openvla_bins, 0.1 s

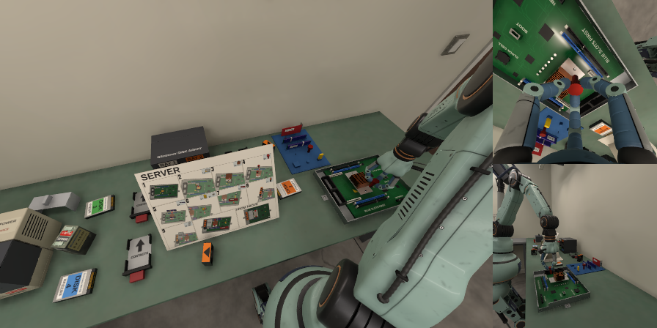R 489 63 693, 0 61 79, -84 43 -32, 19, tips 0 -16 146, 16 9 146, -16 9 146. Base. Camera 695, 0 -61 -79

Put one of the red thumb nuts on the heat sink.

128 129 129 128 128 128 8 128 128 128 128 128 128 128 128 128 128 128 128
